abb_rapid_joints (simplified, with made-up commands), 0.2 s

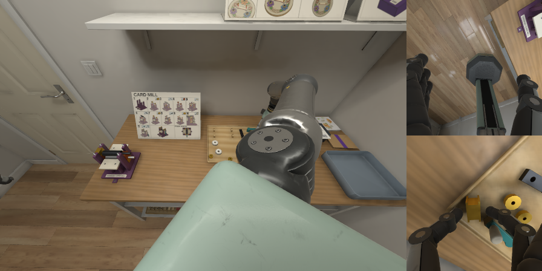R joints 62 90 -116 42 -48 38 -30, 155 -851 39, -1 2 -100, 7 100 2, 34, tips 0 -27 145, 23 102 129, 0 25 146, -23 102 129. L joints 132 21 -130 83 -74 42 -126, 594 191 373, 0 0 -100, 0 -100 0, 126, tips 0 76 145, 23 -74 147, 0 -74 147, -23 -74 147. Torso joints 818. Base. Head -54 48. Camera 101 -67 702, 39 -54 -75, -81 -59 0
T_ROB_R: MoveAbsJ [62.1,90.5,-116.2,41.9,-48.3,37.8,-29.9], v10, fine, tool0;
T_ROB_R: g_MoveTo 33.7;
T_ROB_R: Set_thumb [0.0,-26.5,144.6];
T_ROB_R: Set_index [23.0,102.4,129.0];
T_ROB_R: Set_middle [0.0,24.9,146.0];
T_ROB_R: Set_ring [-23.0,102.5,129.2];
T_ROB_L: MoveAbsJ [132.5,20.8,-130.0,82.8,-73.7,41.5,-126.1], v10, fine, tool0;
T_ROB_L: g_MoveTo 126.1;
T_ROB_L: Set_thumb [0.0,75.7,144.9];
T_ROB_L: Set_index [23.0,-74.1,146.5];
T_ROB_L: Set_middle [0.0,-74.1,146.5];
T_ROB_L: Set_ring [-23.0,-74.1,146.5];
Set_torso [817.6];
Set_base [0.0,0.0,0.0];
Set_head [-53.7,48.0];

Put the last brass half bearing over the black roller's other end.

T_ROB_R: MoveAbsJ [62.0,90.5,-116.2,42.1,-48.1,37.9,-29.8], v10, fine, tool0;
T_ROB_R: g_MoveTo 28.7;
T_ROB_R: Set_thumb [0.0,-22.5,144.6];
T_ROB_R: Set_index [23.0,101.8,129.2];
T_ROB_R: Set_middle [0.0,20.9,146.0];
T_ROB_R: Set_ring [-23.0,102.5,129.1];
Set_base [-0.1,-0.1,0.0];
